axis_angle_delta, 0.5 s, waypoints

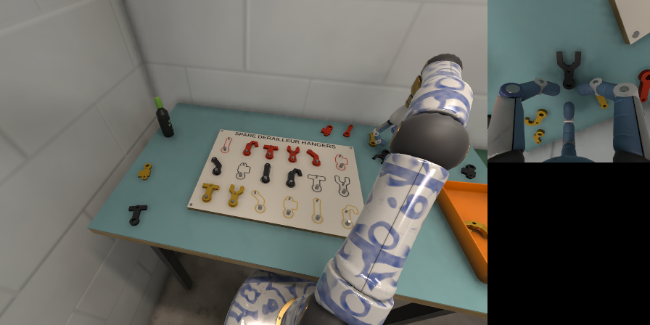R 536 -328 1013, -1 0 -100, 98 19 -1, 29, tips 0 -23 132, 19 11 133, -19 11 132. Base. Camera 19 150 1510, 67 0 -74, -1 -100 0

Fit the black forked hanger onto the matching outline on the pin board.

position: -0.1 0.1 -3.4; rotation: 0.11 -0.92 -0.38 0.4; thumb: 0.0 0.0 0.0; index: 0.0 0.0 0.0; middle: 0.0 0.0 0.0
base: 0.0 0.0 0.0
